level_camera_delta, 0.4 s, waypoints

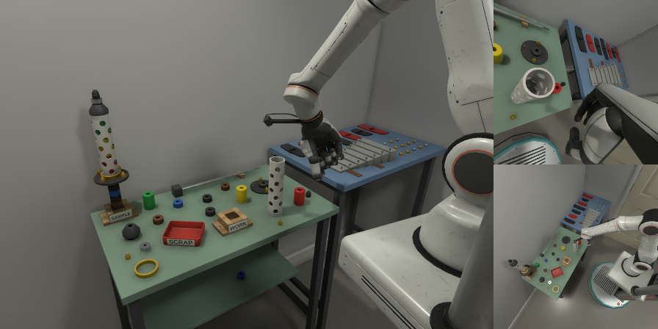R 226 459 872, 20 91 -37, 37 28 89, 5, tips 24 48 154, 25 86 157, 9 62 106, -14 58 94, -30 55 85. Base. Camera 1330, 0 42 91, 100 0 0

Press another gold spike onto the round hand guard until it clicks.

R451545458526557494501t500501500i500500499m500500500r500500500l501500500 B500500500
